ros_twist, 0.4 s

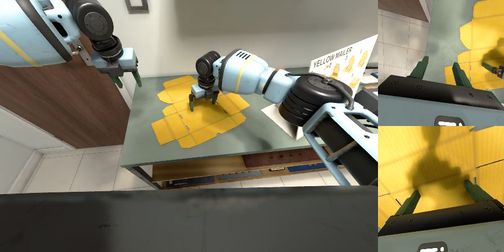R 617 -80 15, 1 0 -100, 37 -93 0, 110. L 579 209 174, 20 2 -98, 9 -100 0, 60. Base. Head -1 55. Camera 180 -2 468, 57 -1 -82, -2 -100 0

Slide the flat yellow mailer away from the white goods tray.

right_twist: {linear: {x: -0.047, y: 0.060, z: 0.005}, angular: {x: 0.01, y: 0.01, z: -0.41}}
right_gripper: {position: 0.110}
left_twist: {linear: {x: 0.000, y: 0.000, z: 0.001}, angular: {x: 0.00, y: 0.00, z: 0.00}}
left_gripper: {position: 0.060}
cmd_vel: {linear: {x: 0.000, y: 0.000}, angular: {z: 0.000}}
head: {pan: 0.00, tilt: 0.00}
